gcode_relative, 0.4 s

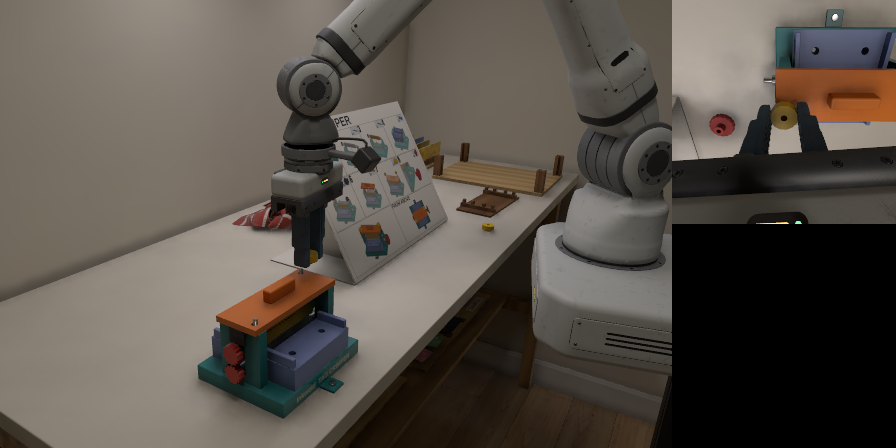R 481 285 137, 0 0 -100, 17 98 0, 25. Base. Camera 234 951 437, 28 -90 -34, -95 -30 2

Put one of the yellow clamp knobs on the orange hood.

G91 G1 X5.4 Y-1.0 Z-2.8 A0.0 B0.0 C0.0 S0.2
